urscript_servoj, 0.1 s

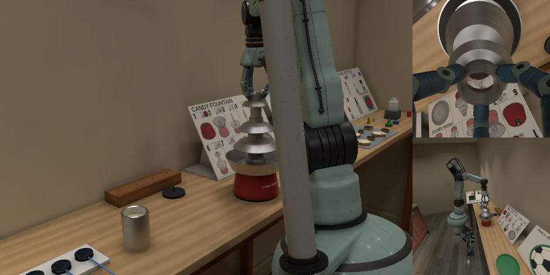R joints 39 1 99 6 72 -64, 325 -249 1144, 0 0 -100, 91 41 0, 39, tips 0 -27 145, 22 13 145, -25 14 145. Torso joints 255. Base. Camera -421 818 1369, 64 -71 -27, -75 -66 -3
servoj([0.6817, 0.0227, 1.7329, 0.1000, 1.2628, -1.1253])
rq_move(186)
set_thumb([0.000, -0.027, 0.145])
set_index([0.022, 0.013, 0.145])
set_middle([-0.025, 0.014, 0.145])
set_torso([0.255])
set_base([0.000, 0.000, 0.0000])

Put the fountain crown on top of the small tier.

servoj([0.6850, 0.0256, 1.7619, 0.0961, 1.2320, -1.1302])
rq_move(213)
set_thumb([0.000, 0.004, 0.128])
set_index([-0.015, -0.008, 0.118])
set_middle([0.012, -0.010, 0.117])
